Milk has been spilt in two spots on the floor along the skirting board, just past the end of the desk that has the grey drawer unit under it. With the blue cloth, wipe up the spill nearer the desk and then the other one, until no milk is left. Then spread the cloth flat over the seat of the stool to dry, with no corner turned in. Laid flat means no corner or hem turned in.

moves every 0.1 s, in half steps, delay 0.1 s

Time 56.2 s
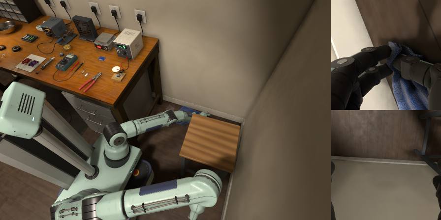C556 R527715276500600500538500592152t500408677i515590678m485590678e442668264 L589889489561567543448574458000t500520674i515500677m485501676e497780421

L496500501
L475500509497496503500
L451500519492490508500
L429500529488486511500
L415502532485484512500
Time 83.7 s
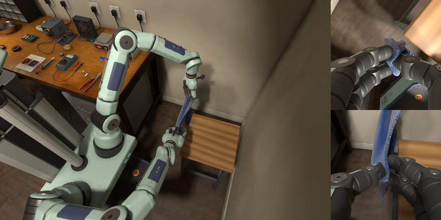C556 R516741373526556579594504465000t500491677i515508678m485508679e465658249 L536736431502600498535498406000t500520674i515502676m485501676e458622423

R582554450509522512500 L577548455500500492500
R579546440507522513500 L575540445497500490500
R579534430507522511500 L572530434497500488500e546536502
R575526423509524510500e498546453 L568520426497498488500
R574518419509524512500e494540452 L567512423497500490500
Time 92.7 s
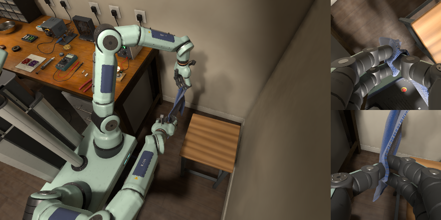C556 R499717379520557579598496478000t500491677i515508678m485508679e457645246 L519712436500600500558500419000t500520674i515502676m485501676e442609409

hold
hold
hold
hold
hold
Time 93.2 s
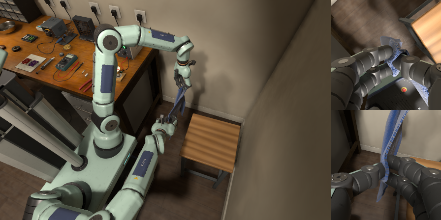C556 R499717379520557579598496478000t500491677i515508678m485508679e457645246 L519712436500600500558500419000t500520674i515502676m485501676e442609409

hold
hold
hold
hold
hold
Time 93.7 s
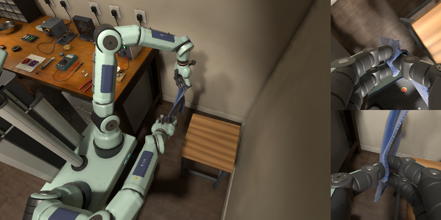C556 R499717379520557579598496478000t500491677i515508678m485508679e457645246 L519712436500600500558500419000t500520674i515502676m485501676e442609409

hold
hold
hold
R510500516e506502517 L511522520
R521500534 L519542534
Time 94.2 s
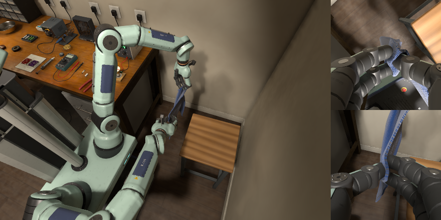C556 R500717382520557580598496478000t500491677i515508678m485508679e458645247 L520714439500600500558500419000t500520674i515502676m485501676e443609409

R525502541 L523552541
R522500536 L520544536e528528534
R514498521 L512526524
hold
hold
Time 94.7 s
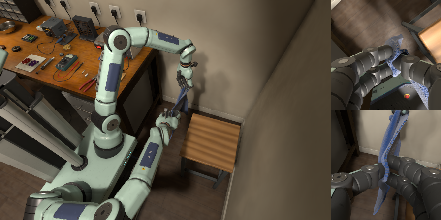C556 R503717388520557579598496478000t500491677i515508678m485508679e461649254 L524722444500600499558500419000t500520674i515502676m485501676e449614416

hold
hold
hold
hold
hold
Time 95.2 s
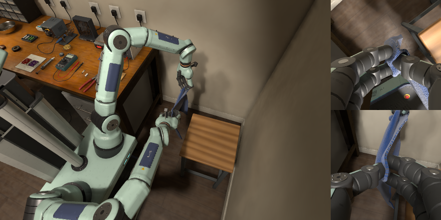C556 R503717388520557579598496478000t500491677i515508678m485508679e461649254 L524722444500600500558500419000t500520674i515502676m485501676e449614416

hold
hold
hold
hold
hold
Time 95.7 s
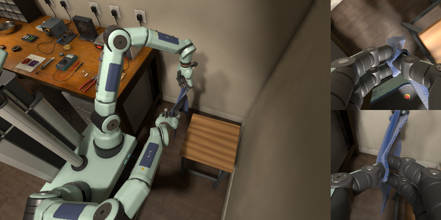C556 R503717388520557579598496478000t500491677i515508678m485508679e461649254 L524722444500600500558500419000t500520674i515502676m485501676e449614416

hold
hold
hold
hold
hold
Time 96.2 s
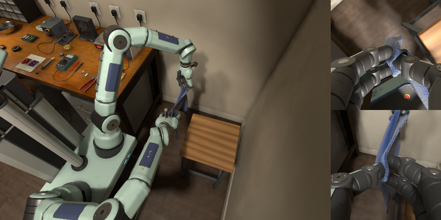C556 R503717388520557579598496478000t500491677i515508678m485508679e461649254 L524722444500600500558500419000t500520674i515502676m485501676e449614416

hold
hold
hold
hold
hold
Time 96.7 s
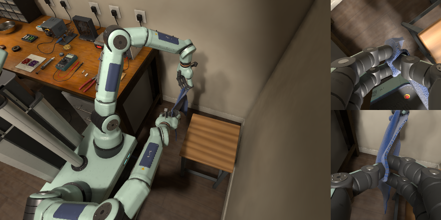C556 R503717388520557579598496478000t500491677i515508678m485508679e461649254 L524722444500600500558500419000t500520674i515502676m485501676e449614416

hold
hold
hold
hold
hold
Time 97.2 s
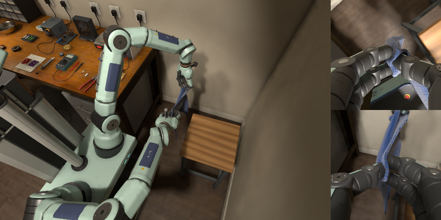C556 R503717388520557579598496478000t500491677i515508678m485508679e461649254 L524722444500600500558500419000t500520674i515502676m485501676e449614416

hold
hold
hold
hold
hold
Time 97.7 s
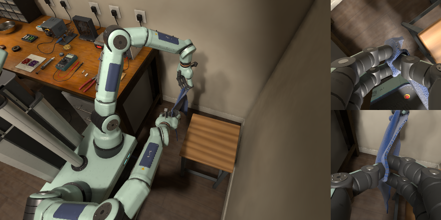C556 R503717388520557579598496478000t500491677i515508678m485508679e461649254 L524722444500600500558500419000t500520674i515502676m485501676e449614416

hold
hold
hold
hold
hold
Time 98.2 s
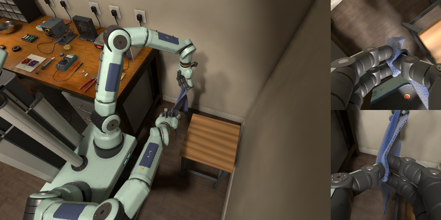C556 R503717388520557579598496478000t500491677i515508678m485508679e461649254 L524722444500600500558500419000t500520674i515502676m485501676e449614416

hold
hold
hold
hold
hold
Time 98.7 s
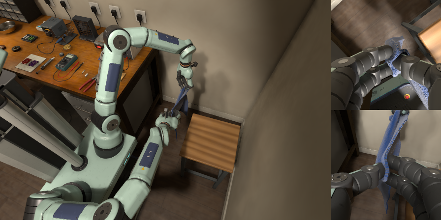C556 R503717388520557579598496478000t500491677i515508678m485508679e461649254 L524722444500600500558500419000t500520674i515502676m485501676e449614416

hold
hold
hold
hold
hold
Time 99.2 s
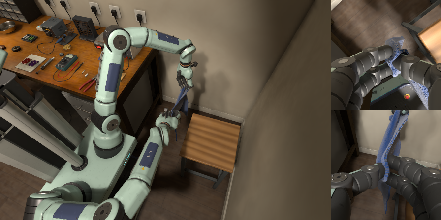C556 R503717388520557579598496478000t500491677i515508678m485508679e461649254 L524722444500600500558500419000t500520674i515502676m485501676e449614416

hold
R521516492503506503500 L520518497
R541536489503510505500 L540536494
R557552487504514507500 L556552492499500498500
R560556484506516509500 L561556490
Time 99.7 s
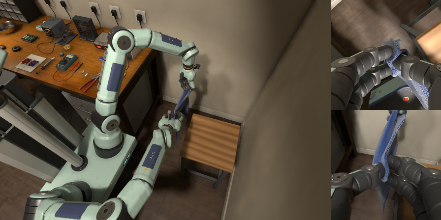C556 R510724387523557579596499473000t500491677i515508678m485508679e463653255 L530728443500600499558499419000t500520674i515502676m485501676e454619419

R563556481506516509500 L563556488499498496500
R567560478506516509500 L562554484498498494500
R564560475506516509500 L558548483500500494500
R563558471506516509500 L557542479500500494500
R561556465506516507500e515544494 L553536474498500494500
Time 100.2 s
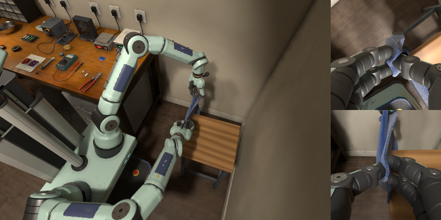C556 R528740382530554578591510459000t500491677i515507678m485508679e469666255 L548742438504600498558496419000t500520674i515502676m485501676e467629424

R562552459506516507500e512542489 L550530468498500492500
R561546449506516507500e510548475 L547522457498500492500
R559540439504516509500 L544512447500498492500e521514494
R557530427506518509500 L543504435500500492500
R557524419506518509500 L540498425498502492500
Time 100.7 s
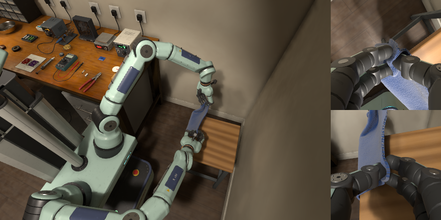C556 R542750369536553577584518448000t500491677i515507678m485508679e471679247 L559747426510599497558492419000t500520674i515502676m485501676e475634423

R554520415507518511500 L543496420498506492500
R554518414507518511500 L543500420498510492500
R552514416506520509500 L545504420500516492500
R552512416506520509500e490520461 L549504419500522492500
R558510421507518511500e491532467 L556506423502526491500
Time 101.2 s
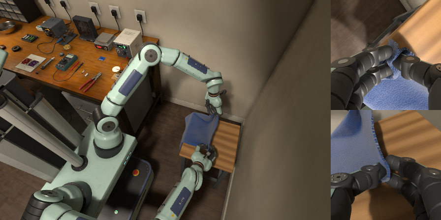C556 R558755344545553572570529435000t500491677i515507678m485508679e469689234 L573747403516599494544487411000t500520674i515502676m485502676e482637416

R566510427507518511500e494540477 L567508431502528491500
R574510437507518511500 L576510441504532493500
R578508451506518509500 L580508452505532495500e554558478
R572508467504516507500 L574508466505532495500
R559504480503514505500 L559508480505528495500
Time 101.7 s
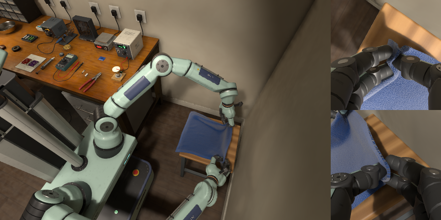C556 R576757331550553569558538428000t500491677i515507678m485508679e470701234 L591749390519598493519489402000t500520674i515501677m485502676e496650410

R535502491 L534508489505526495500
L513510495505526497500
R500498500500502500500 L503510497505528497500
L503510495505528497500
L501512496505526497500
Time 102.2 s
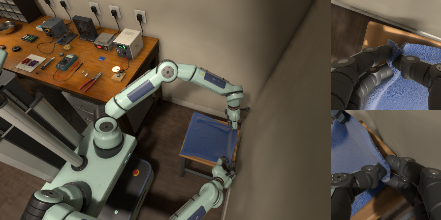C556 R580757330552553567555540427000t500491677i515507678m485508679e470702237 L596752388520598493494494400000t500520674i515501677m485502676e500654409

L500514494506524498500
L501522489506524498500
L503528481504520499500
L499528473502512499500
L496520470
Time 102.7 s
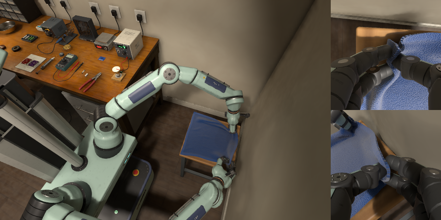C556 R580757330552553567555540426000t500491677i515507678m485508679e470702237 L596758384519598493475498403000t500520674i515501677m485502676e502658407

L496510478
hold
hold
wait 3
L499504498t500479491i500515491m500514492
L499508498t500489497i500500497m500498498
